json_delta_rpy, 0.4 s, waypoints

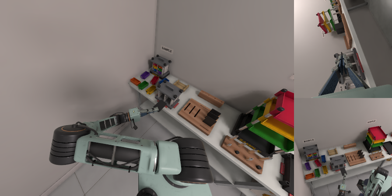R 364 49 53, 23 -97 1, 2 -1 -100, 1. Base. Camera -4 131 648, 63 -3 -78, -6 -100 0

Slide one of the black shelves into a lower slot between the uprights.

{"arm": {"position": {"x": 20.5, "y": -30.6, "z": -26.2}, "rotation": {"roll": 0.0, "pitch": 0.5, "yaw": -0.6}, "grip": 0.00}, "base": {"forward": 0.2, "left": 0.1, "turn_left": 0.0}}
